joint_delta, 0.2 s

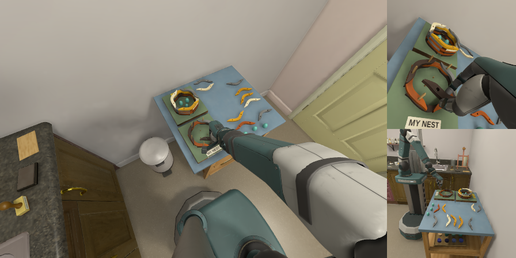R joints -73 11 136 -5 5, 167 428 131, -5 2 -100, 36 93 0, 4, tips 16 32 124, 16 58 126, 7 44 69. Torso joints 608. Base. Head 62 63. Camera -34 229 740, 21 40 -89, 88 -47 0

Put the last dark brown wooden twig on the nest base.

R504502499500498496t500504499i500496498m500500501 B486500500
